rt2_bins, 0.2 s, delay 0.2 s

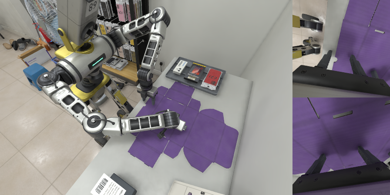R 567 21 18, -1 47 -88, -100 -1 0, 102. L 368 72 24, 7 0 -100, 100 2 7, 57. Base. Camera 655 -351 702, -36 51 -78, 84 54 -4

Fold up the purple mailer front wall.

0 127 128 126 128 128 128 19 133 128 127 128 128 128 123 128 128 128
